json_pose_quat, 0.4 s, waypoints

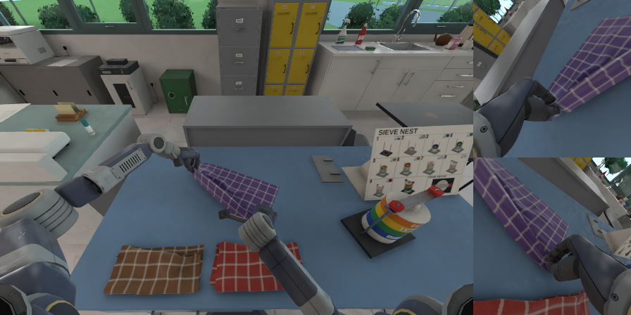R 397 -76 825, 0 0 -100, 93 -37 0, 0, tips 16 45 122, 22 59 126, 4 59 126, -13 51 122, -28 52 109. L 628 192 870, 0 0 -100, -71 71 0, 0, tips 17 -39 126, 22 -52 126, 7 -51 127, -13 -47 122, -28 -49 109. Base. Head 0 44. Camera 116 1 1442, 72 0 -70, 0 -100 0
{"right": {"position": [0.397, -0.076, 0.825], "rotation": [0.001, 0.828, 0.560, 0.000], "gripper": 0.000, "thumb": [0.016, 0.045, 0.122], "index": [0.022, 0.059, 0.126], "middle": [0.004, 0.059, 0.126], "ring": [-0.013, 0.051, 0.122], "little": [-0.028, 0.052, 0.109]}, "left": {"position": [0.628, 0.192, 0.870], "rotation": [0.001, -0.382, 0.924, 0.001], "gripper": 0.000, "thumb": [0.017, -0.039, 0.126], "index": [0.022, -0.052, 0.126], "middle": [0.007, -0.051, 0.127], "ring": [-0.013, -0.047, 0.122], "little": [-0.028, -0.049, 0.109]}, "base": [0.000, 0.000, 0.000], "head": [0.001, 0.769]}

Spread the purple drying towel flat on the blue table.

{"right": {"position": [0.397, -0.076, 0.849], "thumb": [0.021, 0.074, 0.105], "index": [0.020, 0.035, 0.115], "middle": [0.004, 0.047, 0.120]}, "left": {"position": [0.628, 0.192, 0.894], "thumb": [0.020, -0.082, 0.102], "index": [0.019, -0.029, 0.114], "middle": [0.005, -0.038, 0.120]}}
